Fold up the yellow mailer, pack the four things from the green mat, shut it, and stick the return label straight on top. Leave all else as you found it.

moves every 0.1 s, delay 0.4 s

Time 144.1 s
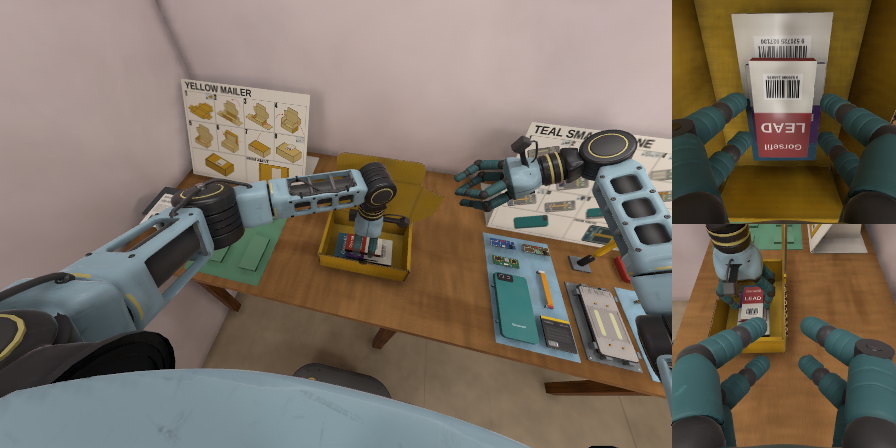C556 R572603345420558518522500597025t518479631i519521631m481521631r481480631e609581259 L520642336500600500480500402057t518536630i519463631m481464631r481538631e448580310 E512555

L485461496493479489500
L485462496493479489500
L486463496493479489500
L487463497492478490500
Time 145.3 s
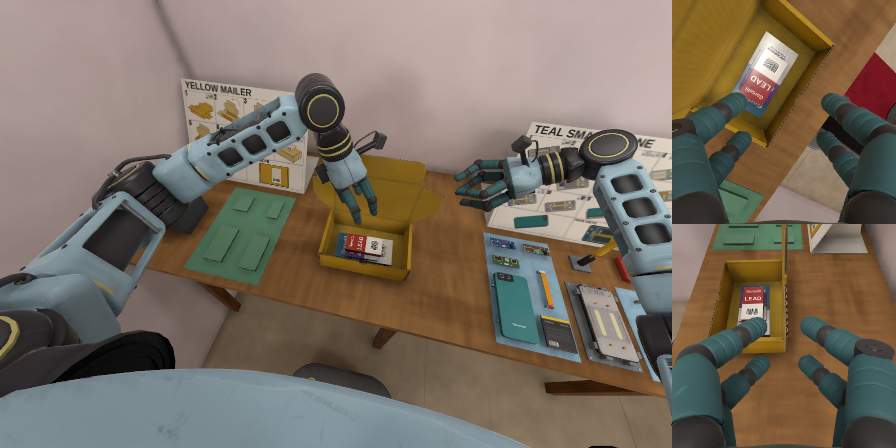C556 R573602345420558518522500597025t518479631i519521631m481521631r481480631e609581259 L512600334533594490538477410058t518537631i519463631m481463631r481537631e426572311 E512555

L504473506485482493500
L504473505486483494500
L503476504487485494500
L503480503490487495500
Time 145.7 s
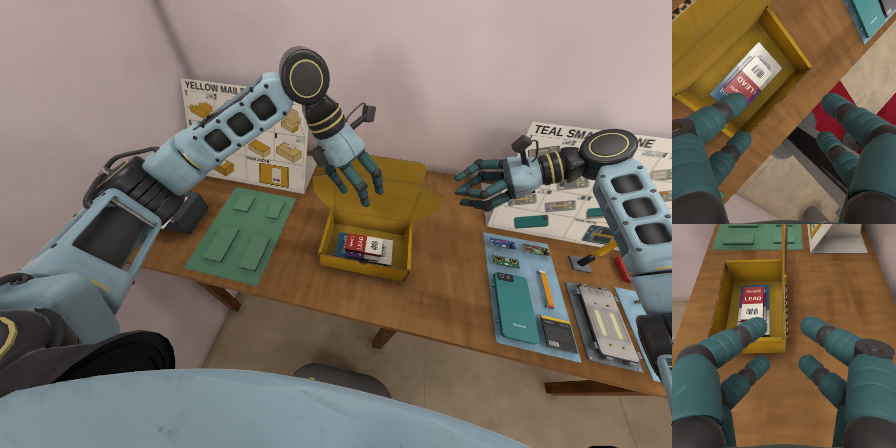C556 R573602345420558518522500597025t518479631i519521631m481521631r481480631e609581259 L513590336544588484553460425058t518537631i519463631m481463631r481537631e426570311 E512555

L501487502493491497500
hold
hold
hold
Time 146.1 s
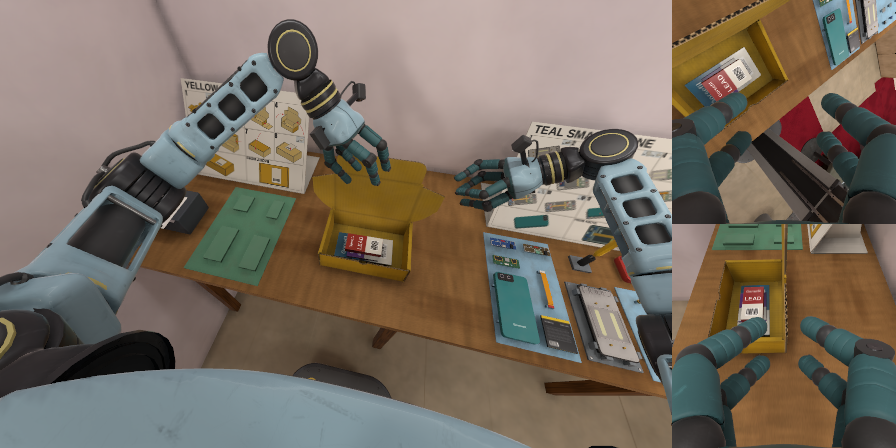C556 R573602345420558518522500597025t518479631i519521631m481521631r481480631e609581259 L514581338553582480563445445058t518537631i519463631m481463631r481537631e427569312 E512555

hold
hold
hold
L498500499
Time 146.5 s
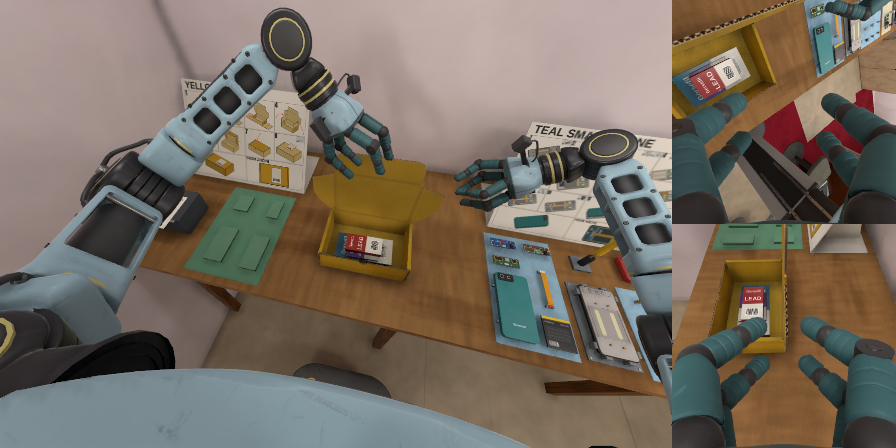C556 R573602345420558518522500597025t518479631i519521631m481521631r481480631e610581259 L515578338557579479566440454058t518537631i519463631m481463631r481537631e427569312 E512555

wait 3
R490506501 L504499510499498499500t500495500i500505500m500505500r500495500
R480514504 L509499522496495498500
R471521507499499500500 L515499537494492497500t500495500i500505500m500505500r500495500
R467525508 L519500547492489496500t500495500i500505500m500505500r500495500
R464525509 L523500555491488495500t500495500i500505500m500505500r500495500
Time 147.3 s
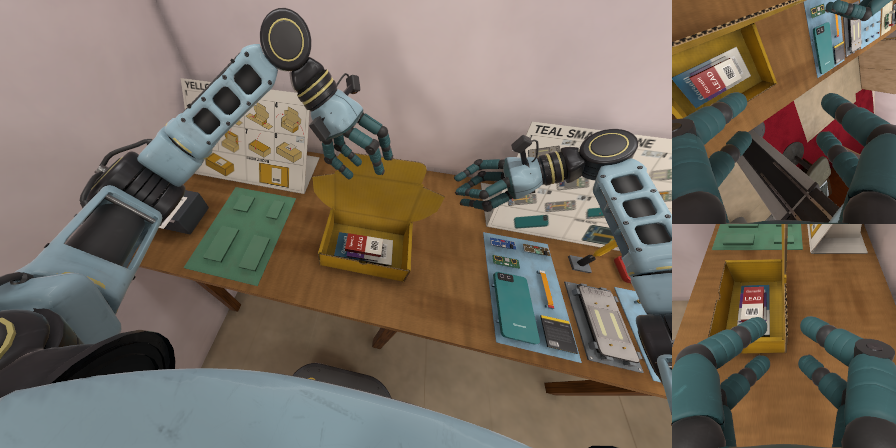C556 R573602345420558518522500597025t518479631i519521631m481521631r481480631e609581259 L515578338557579479566440454058t518537631i519463631m481463631r481537631e426569312 E512555

R464525508499500500500 L524502556490487495500t500495500i500505500m500505500r500495500
R466523507 L520513547492488496500t500494500i500505500m500505500r500495500
R471520506499500500500 L514526534495491498500t500494500i500505500m500505500r500495500
R480514503 L507534519498494499500t500494500i500505500m500505500r500494500
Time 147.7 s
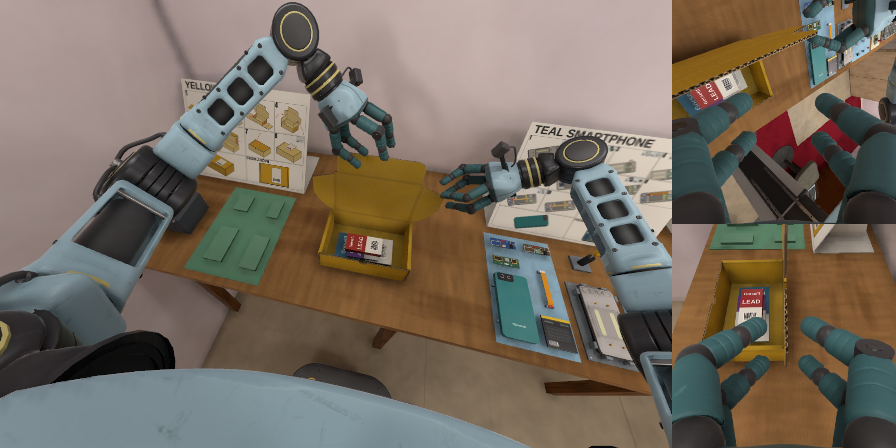C556 R565608347420558517522501598025t518479631i519521631m481521631r481479631e606584261 L519577349561576478567436462047t518531631i519468631m481468631r481532631e433567314 E512555

L502533508t500494500i500505500m500505500r500494500
L500523502t500494500i500505500m500505500r500494500
L499512499t500494500i500505500m500505500r500494500
Lt500494500i500505500m500505500r500494500
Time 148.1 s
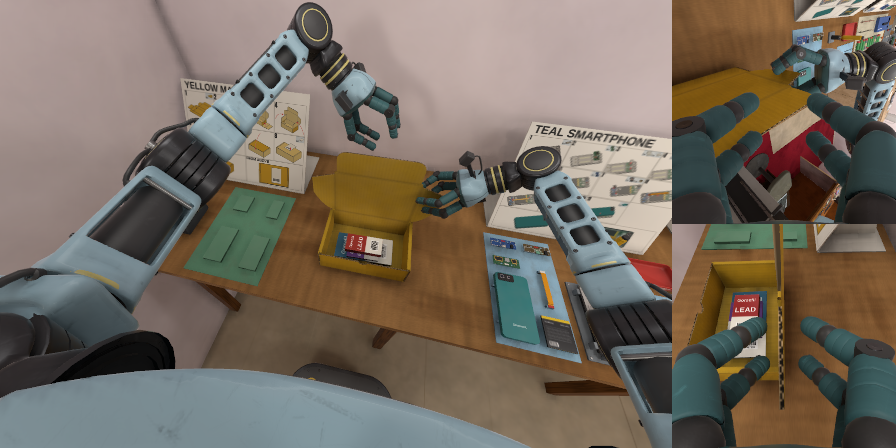C556 R554616350420558516521502598025t518479631i519521631m481521631r481479631e600588264 L526581365567571478567430478035t518525631i519474631m481474631r481527631e447562315 E512555

Lt500494500i500504500m500505500r500494500
Lt500494500i500504500m500504500r500494500
Li500504500m500504500r500494500
Li500504500m500504500r500495500
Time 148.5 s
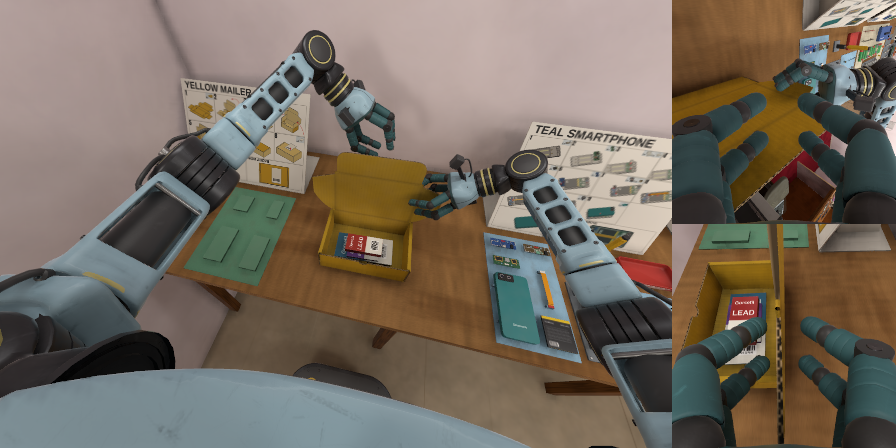C556 R552618350420558516521503598025t518479631i519521631m481521631r481479631e599588264 L527589367568571479568429480022t518517631i519479631m481479631r481520631e449565315 E512555

Li500504500m500504500
Rt500504500i500495500m500495500r500504500 Li500504500m500504500
Lt500499499i500502499m500502499r500497499
Rt500505500i500495500r500504500 Lt500501500i500503500m500502500r500499500
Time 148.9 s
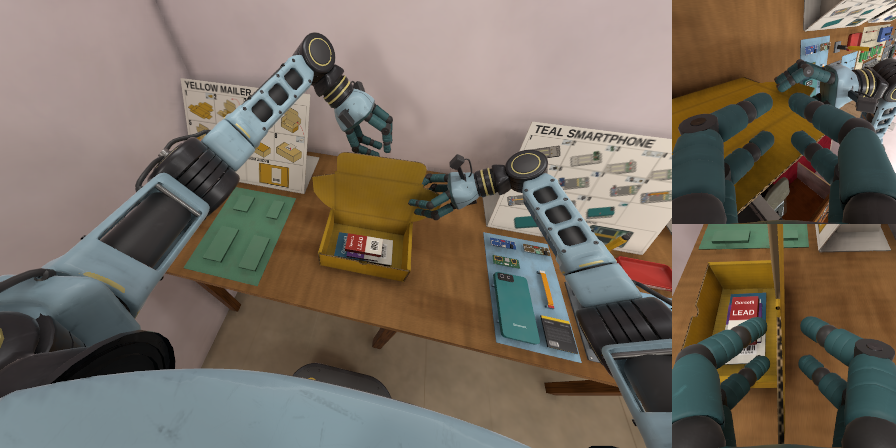C556 R552618350420558516521503598025t518479631i519521631m481521631r481479631e599588264 L527590367568571479568429480012t518511631i519483631m481484631r481514631e449565315 E512555

Rt500505500i500495500m500495500r500504500 Lt500501500m500502500
Rt500504500i500495500m500495500r500504500 Lt500501500
Rt500505500i500495500r500504500
Rt500505500i500495500m500495500r500504500
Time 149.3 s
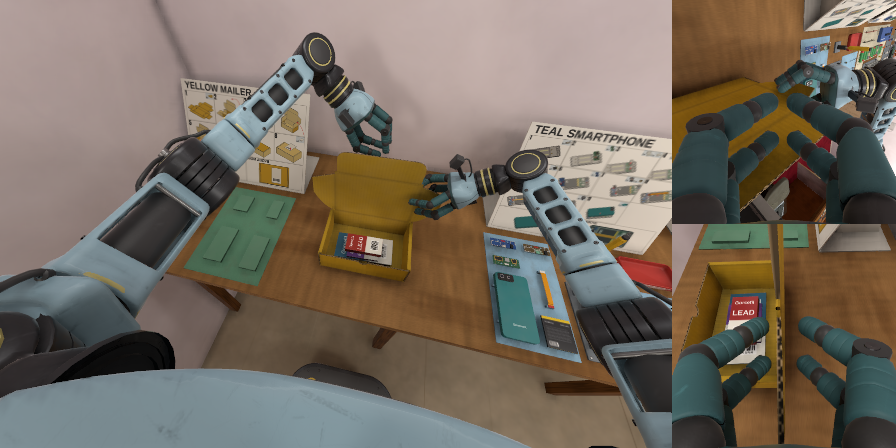C556 R552618350420558516521502598020t518482631i519518631m481518631r481482631e599588264 L527590367568571480568429480006t518509631i519488631m481488631r481510631e449565315 E512555

Rt500505500i500495500m500495500r500504500
Rt500505500i500495500r500504500
Rt500505500i500495500m500495500r500504500
Rt500499500i500495500m500495500r500504500
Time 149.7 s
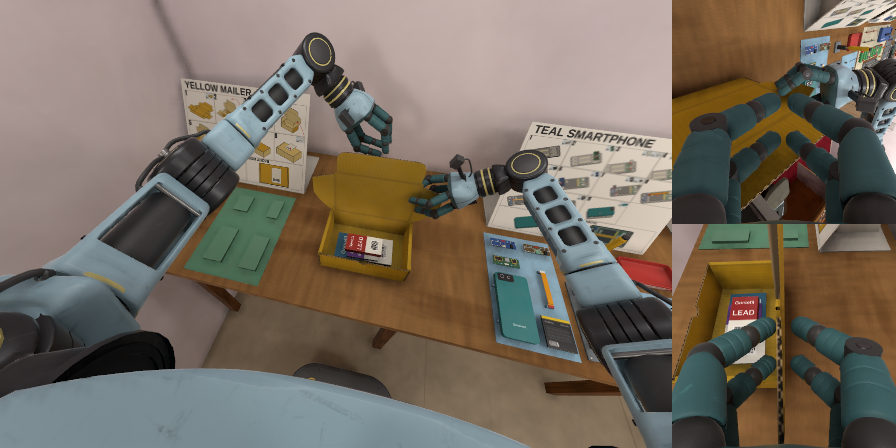C556 R552618350420558516521502598009t518487631i519513631m481513631r481486631e599588264 L527590367568571480568429480004t518510631i519490631m481490631r481510631e449565315 E512555

Ri500500499m500500499r500504500
Rt500503499i500497499m500498499r500501500
Rt500515493i500482490m500483491r500517491
Rt500524487i500467478m500468479r500531479
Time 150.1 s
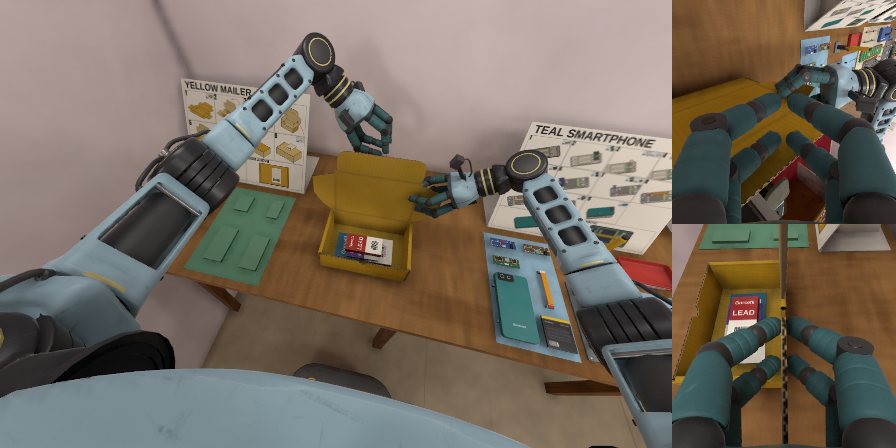C556 R552618350420558516521502598000t518492631i519508632m481508631r481490631e599588265 L527590367568571480568429480004t518510631i519490631m481490631r481510631e449565315 E512555

Rt500529481i500459466m500460467r500539468
R499500499m500461468r500537470
R500502499i500461467m500462468
R500504499 L498499493
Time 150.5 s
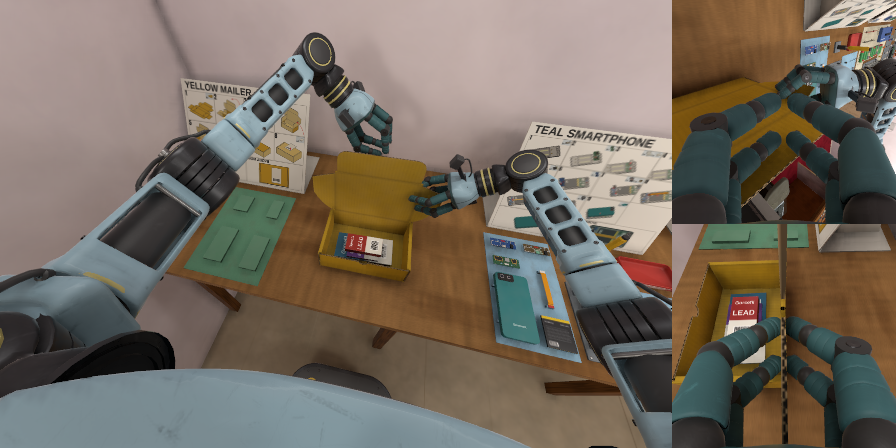C556 R552618350420558516521503598000t518492631i519507631m481507631r481492631e599588265 L527590367568571480568429480004t518510631i519490631m481490631r481510631e449565315 E512555

R500506499 L496498484
L494499474e474514497
R500506499 L493502467
L492506464499499500500
R500506500 L492511463499498500500
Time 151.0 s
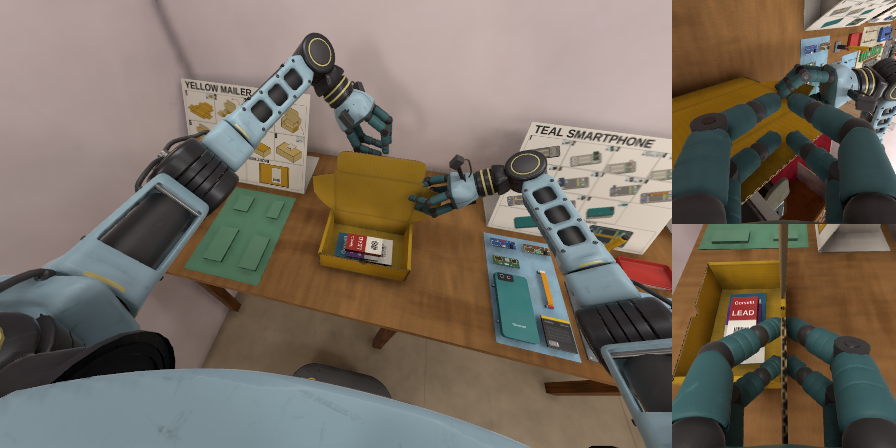C556 R552618351420558516521502598000t519494630i519506631m481505630r481493630e599588265 L527590367568571480568429480004t518510631i519490631m481490631r481510631e448566315 E512555

L492515464499496500500m500499501
L493518465499496500500m500496502
L492521467499496500500m500494503
L493523469499495500500m500493503
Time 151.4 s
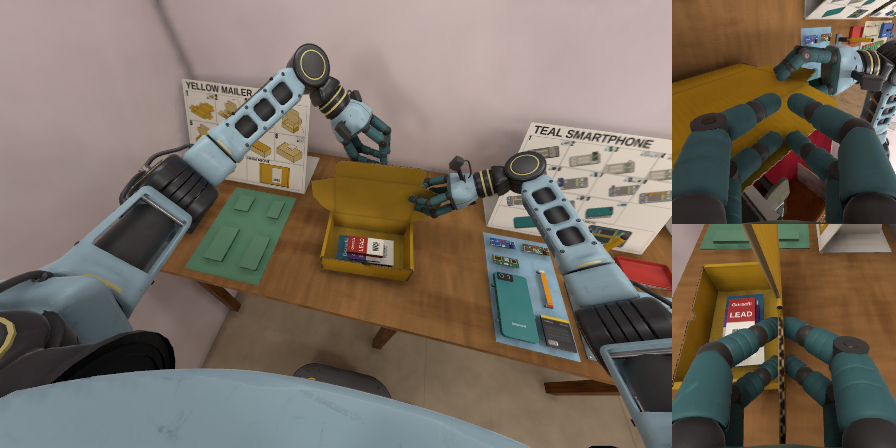C556 R552619351420558516520502598000t518492631i519504630m481506630r481494630e599589266 L525590357568571481568430480004t518510631i519490631m481492630r481510631e439571314 E512555

L495528474499493500500m500492503
L498532483499489500500m500491503
L501532492499488500500m500491503
L503529498499487500500i500495502m500492503
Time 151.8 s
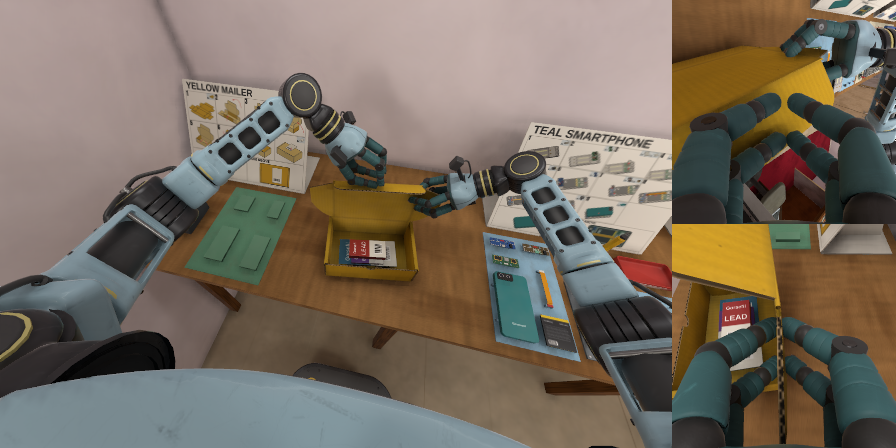C556 R552619351420557516520501598000t518491631i519503630m481506630r481494630e599589266 L522596347569571485569430484004t518510631i519490631m481495629r481510631e429579310 E512555

L503523502499490500500i500490505m500498501
L502515503i500488505m500502499
L500505498499499500500i500486506m500504499
L497496490499505500500i500484507m500504499
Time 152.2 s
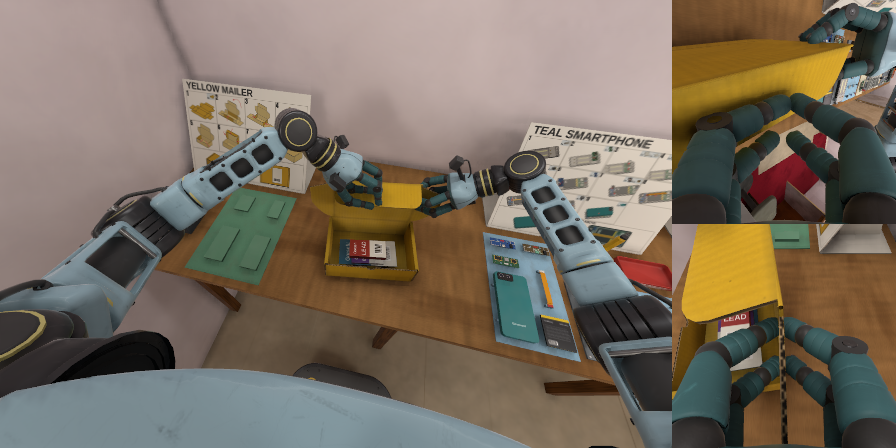C556 R552619351420557516520501598000t518492631i519504630m481506630r481494630e599589266 L522605341570571493570429492000t518511631i519498627m481487632r481510631e422584305 E512555

L493489481500511500500i500482507
L487483473501515500500i500484506
L480482474505518499500i500488503
L474484484509518498500i500492502
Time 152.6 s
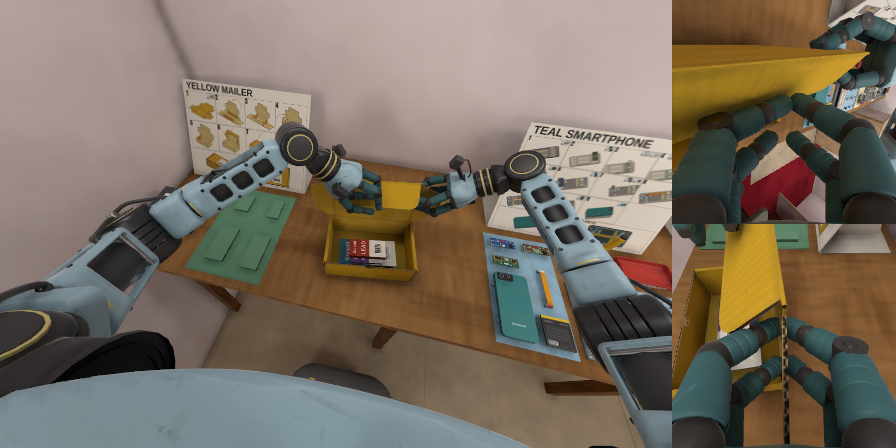C556 R552619351420557516520502598000t518493630i519504631m481506630r481494630e599588267 L522608341571570497570429497000t518511631i519497628m481488632r481510631e420586303 E512555

L469486496512518497500i500497500
L465488505514518496500i500501499
R500506498499500500500 L464489508516517495500i500503499
L464490510516517495500i500504499
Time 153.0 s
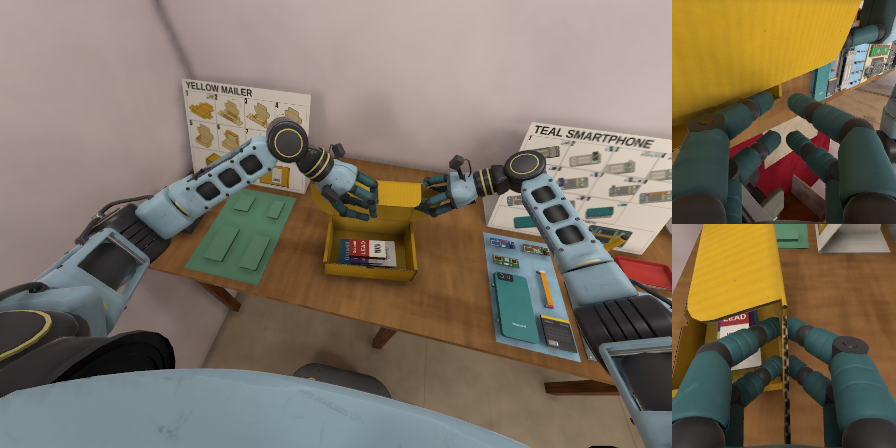C556 R552618351420558516521502598000t518492630i519504631m481506630r481494630e599588266 L517603332570570488568429483012t518510631i519483634m481490631r481510631e417585301 E512555

L464491510516517495500i500505498
L465491510516517495500i500506498
L466492511516516495500
L468494512517516495500
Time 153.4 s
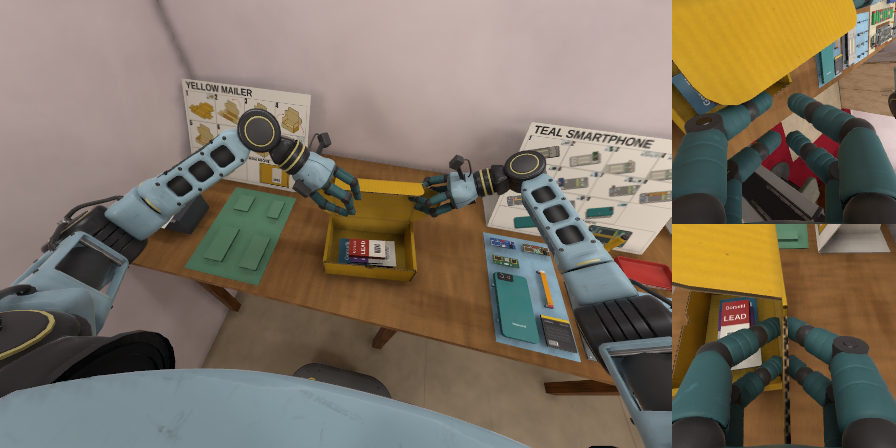C556 R552619351420557516521502598000t518493630i519505631m481506630r481494630e599588266 L506599333571569486559431459011t518510631i519483633m481490631r481510631e409583298 E512555

L470497513517516494500e487493492
L472499514517516494500
L473501515517516494500
L475503517517515495500
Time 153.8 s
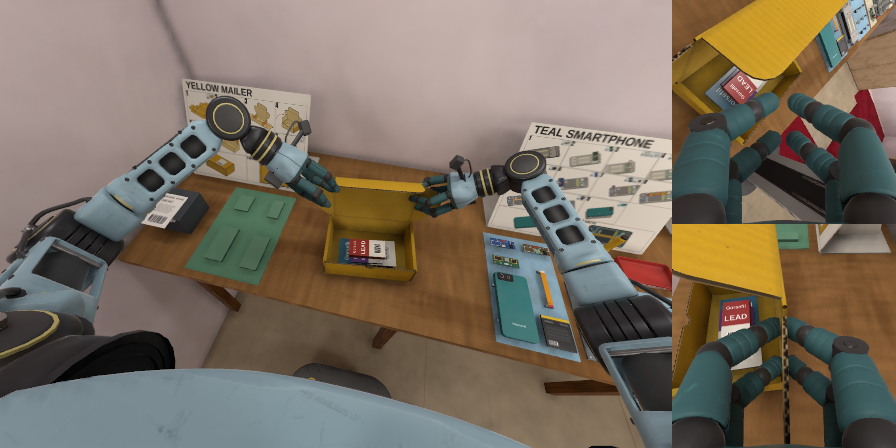C556 R552619351420557516521502598000t518493630i519505631m481506630r481494630e599588266 L495596337572568485546437437006t518510631i519489631m481490631r481510631e403580294 E512555

L477505518517515495500
Rt500528482i500462466 L478507519517515495500
L480508519517515494500
L481509520517515494500
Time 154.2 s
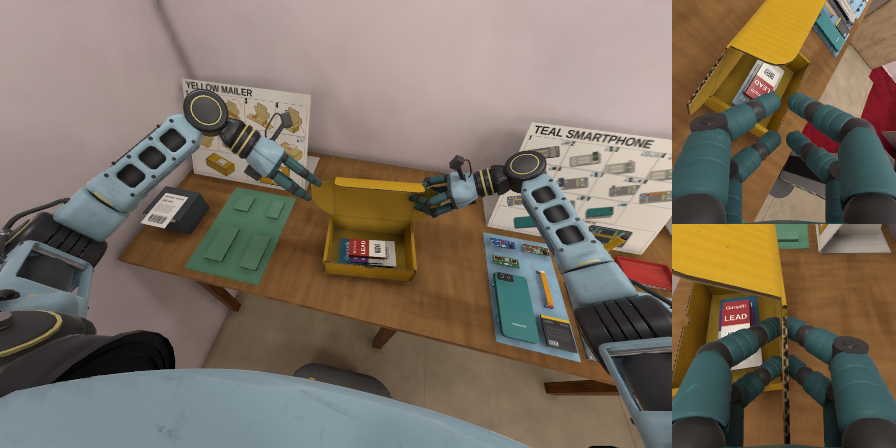C556 R552619351420557516521502598000t518493630i519505631m481506630r481494630e599588266 L485596341574565485528449419005t518510631i519489631m481490631r481510631e399579292 E512555

L484510523517515494500
L488512526517515494500
L494516530517514493500
L501519533516513493500
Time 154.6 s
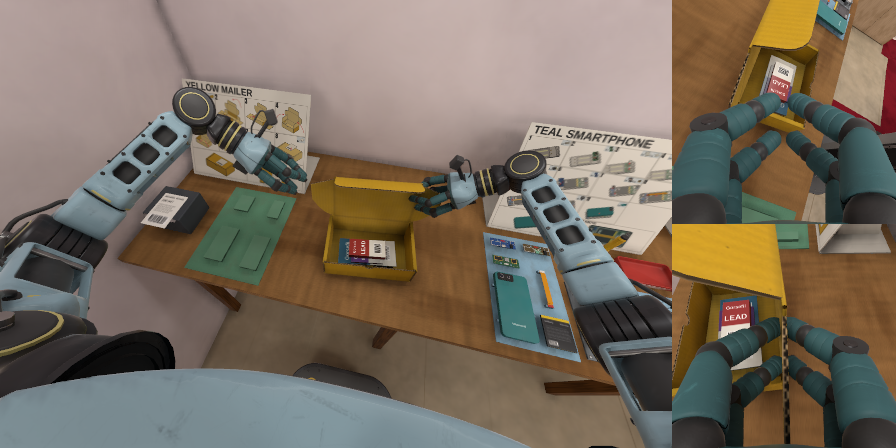C556 R552619351420557516521502598000t518493630i519505631m481506630r481494630e599588266 L478598348576563485511465407005t518510631i519489631m481490631r481510631e399579291 E512555

L507520533514512494500
L509519529512510495500
L508514522509507496500
hold
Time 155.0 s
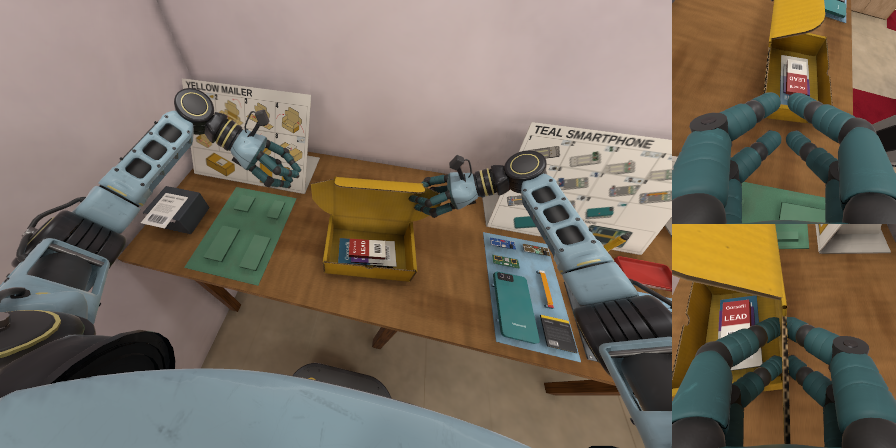C556 R552619351420557516521502598000t518493630i519505631m481506630r481494630e599588266 L474602356578560483492483402005t518510631i519489631m481490631r481510631e403581295 E512555

L502503505503501500500
hold
L501500500
hold
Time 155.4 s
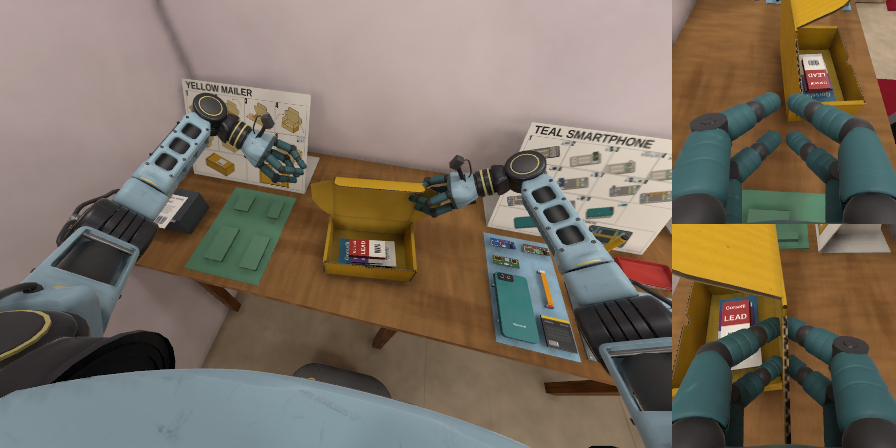C556 R552619351420557516521502598000t519493630i519505631m481506630r481493630e599588266 L476608365580557481480496402005t518510631i519489631m481490631r481510631e413582301 E512555

hold
hold
L502500500
hold
L502500500
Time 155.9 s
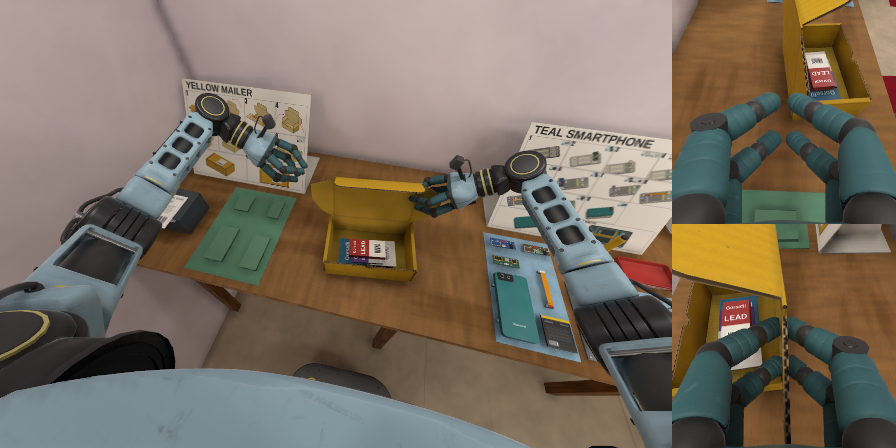C556 R552619351420557516521502598000t518493630i519505631m481506630r481494630e599588266 L476608366580557482480497402005t518510631i519489631m481490631r481510631e415582302 E512555

Rt500527483i500461465r500537470
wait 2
R500504499500497499500t500515493i500477486m500478487r500521488 Lt500509500i500492500m500491500r500509500
R501502499500494499500t500501500i500501500m500501500r500500499 L501500499
R502500499500492500500t500498500i500502500m500502500r500498500 L505503492500498500500
R505499498500492500500t500496500i500504500m500504500r500496500 L509507485500495500500i500496500
